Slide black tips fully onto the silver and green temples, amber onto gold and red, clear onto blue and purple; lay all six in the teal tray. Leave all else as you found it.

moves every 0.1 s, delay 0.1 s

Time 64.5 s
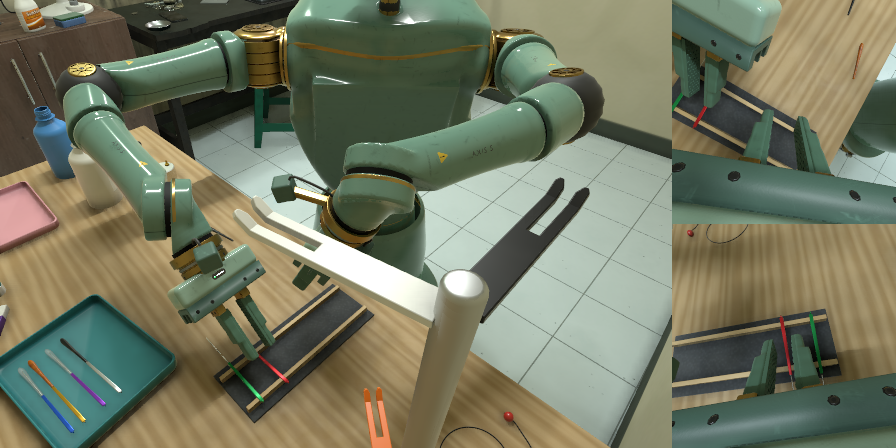C540 R476625331553571453434500425013e402572412 L489612354459589519542500591025e572561382

R500513500
R500507501
R500502501
hold
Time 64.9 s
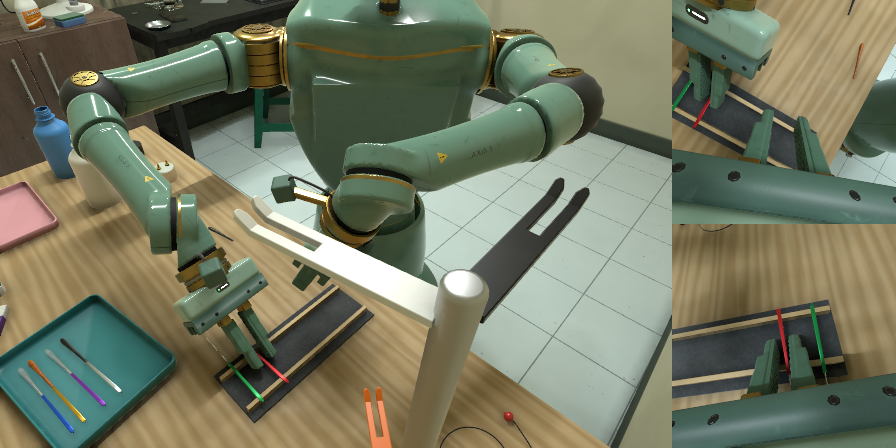C540 R476629331553571453434500425013e402574412 L488612354459589519542500591025e572561382

R500499501500500500487
hold
hold
hold
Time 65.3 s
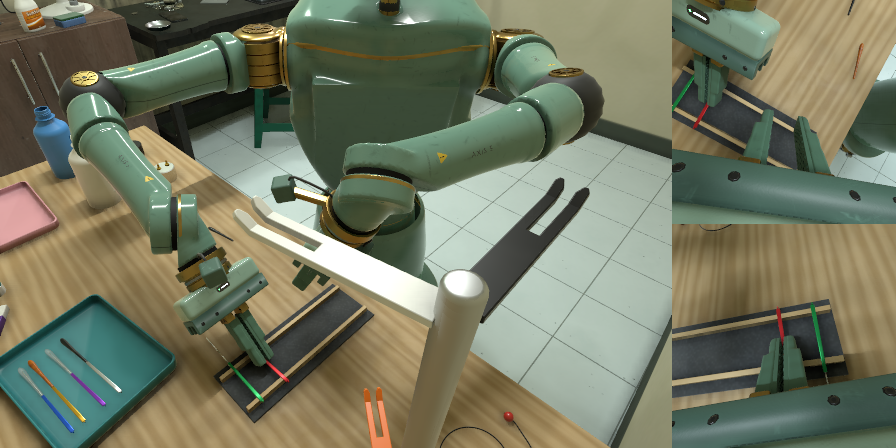C540 R476628331553571453434500425003e402574412 L488612354459589519542500591025e572561382

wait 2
R500489500
R500479503499499500500
R499472516499496500500
R497472531500492499500
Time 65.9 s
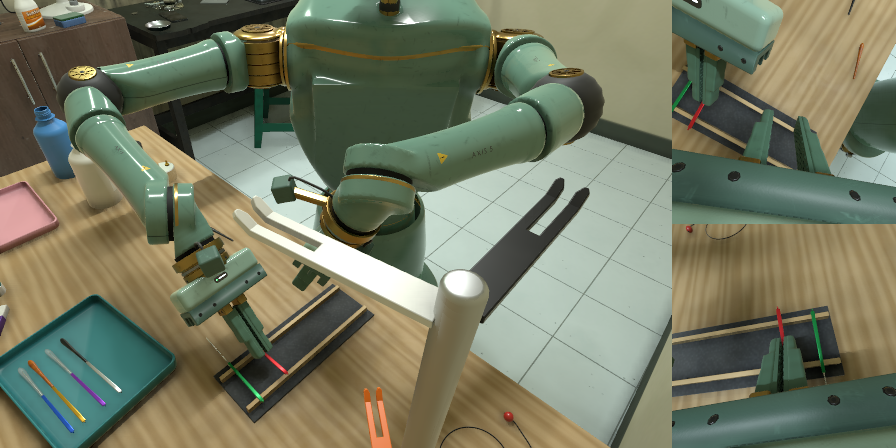C540 R476621334554571454435499424003e400571414 L489612354459589519542500591025e572561382

R496476543500488499500
R496481549500486500500
R497484548501487500500e484496530
R497486542501488500500e487496527
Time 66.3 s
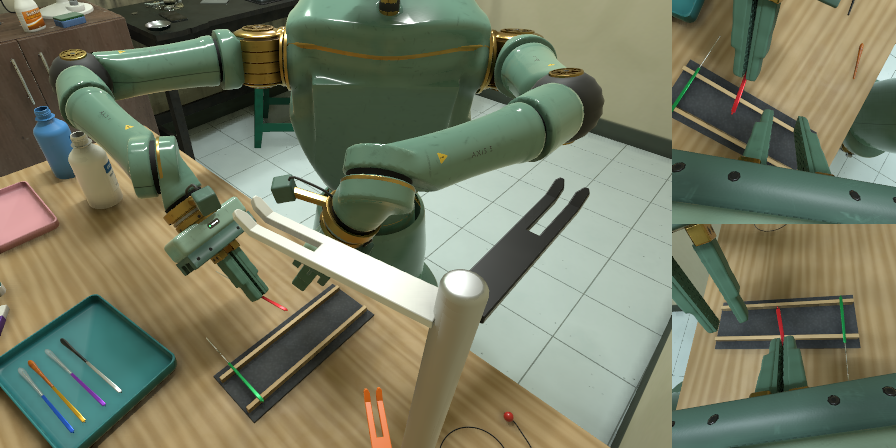C540 R473613353561570463449499414003e392569427 L488612355459589519542500591025e572561382

R498490531501491500500
R499494521501494500500
R499497510
hold
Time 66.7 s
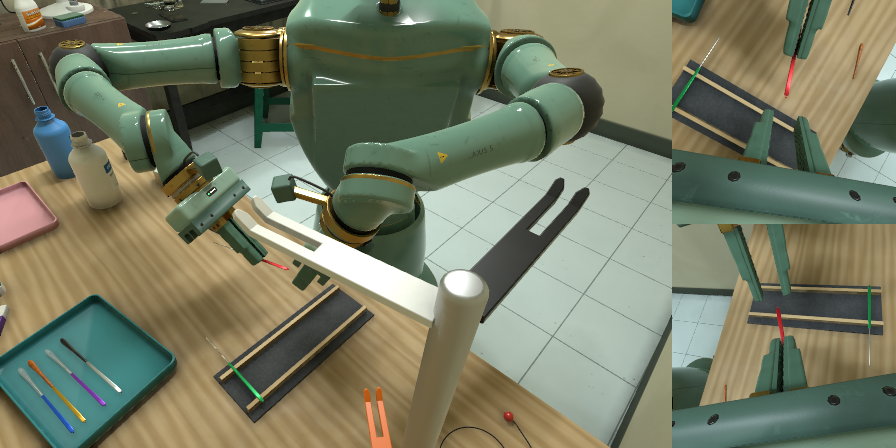C540 R472610362564571470458500409003e389569433 L489612355459589519542500591025e572561382

R500499501
hold
hold
hold
L493499504500500500497
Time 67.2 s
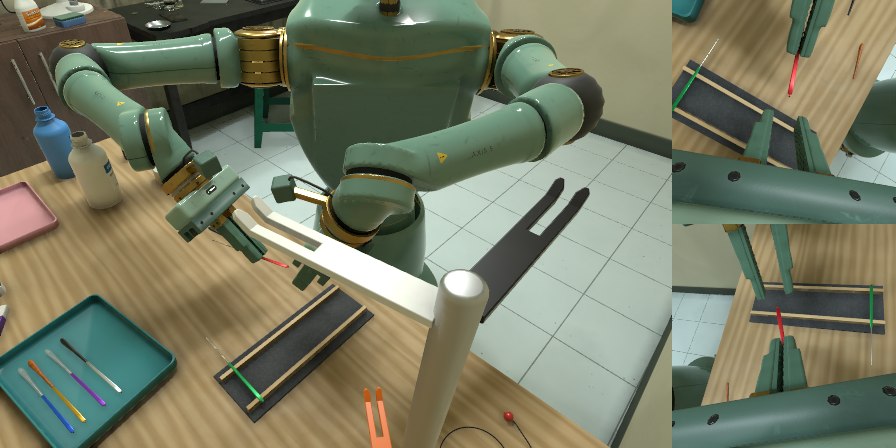C540 R472610362564571470458500409003e389569433 L488612355459589519542500591025e572561382

L485499507
L481500509499499500496
L482500509499499500492
L484499508
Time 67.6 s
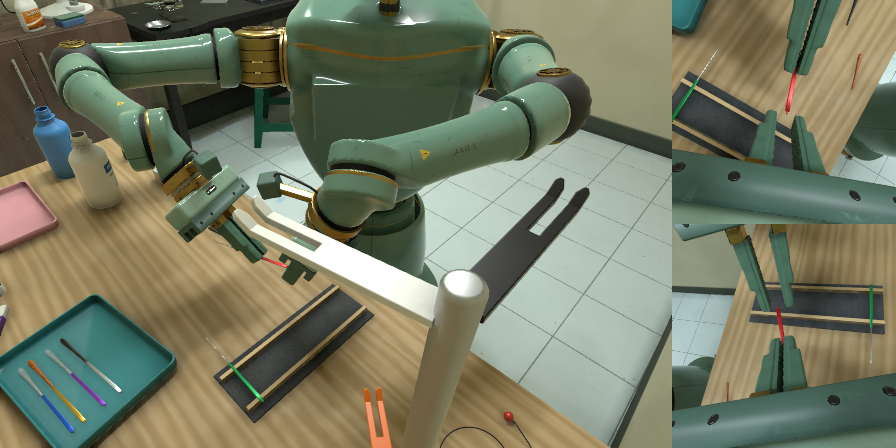C540 R472610362564571470458500409003e389569433 L482612357459589519542500591014e567561383

L486499507
L491499505
hold
hold
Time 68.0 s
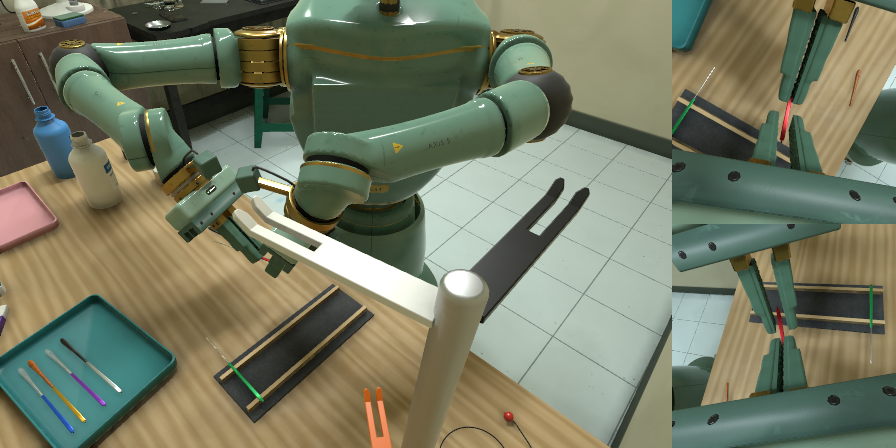C540 R472610362564571470458500409003e389569433 L477612359459589519542500591014e563561384

L500500501500500501486
hold
L500499500500500500500
R501499501500499499500
